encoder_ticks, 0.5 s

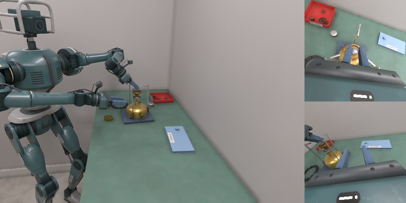R joints 89 25 -103 98 -3 -19 -85, 561 97 203, 58 79 -21, 81 -59 0, 40. L joints 100 58 -96 120 -128 101 102, 495 328 204, 51 49 -71, 70 -71 0, 20. Torso joints 406. Base. Camera 1136 -637 590, -44 81 -38, 87 49 4
3063,2331,880,3166,2014,1826,1078,40,3191,2703,953,3411,597,3196,3211,20,406,0,0,2048

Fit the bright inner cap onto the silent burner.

3063,2331,880,3165,2014,1827,1078,40,3178,2704,946,3412,584,3188,3220,0,405,0,0,2048
